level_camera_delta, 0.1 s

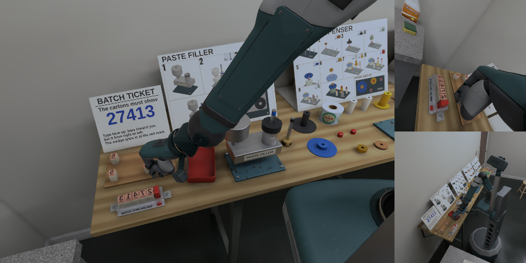R -144 466 369, -18 98 1, -88 -16 45, 0, tips 21 44 80, 17 50 125, 6 44 75. Camera 576, -5 66 75, 100 7 0

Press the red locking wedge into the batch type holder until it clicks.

R511471496493500484500t500501500i500499499m500500500
